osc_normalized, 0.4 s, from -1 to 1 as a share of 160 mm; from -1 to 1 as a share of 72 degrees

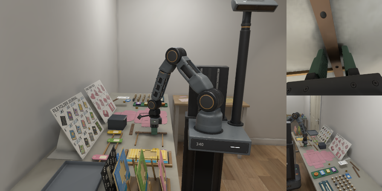R -98 -321 20, 0 1 -100, -99 -13 0, 33. Base. Camera 1277 -139 581, -96 -18 -22, -19 98 1

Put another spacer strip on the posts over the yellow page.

[0.000, 0.000, 0.003, 0.000, 0.000, 0.000, 0.73, 0.000, 0.000, 0.000]
